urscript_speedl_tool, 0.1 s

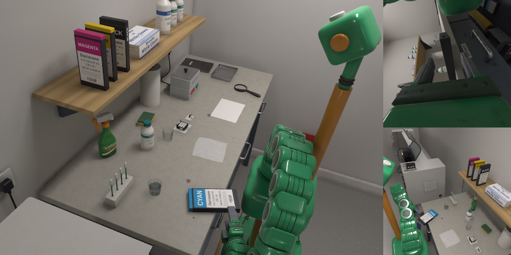R 226 998 793, -5 10 99, 1 99 -10, 64. Camera 1016, 5 59 80, 100 -8 0

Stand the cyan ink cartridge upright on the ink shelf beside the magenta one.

speedl(in_tool([0.002, 0.002, 0.053, 0.00, 0.00, 0.00]), a=5)
rq_move(81)
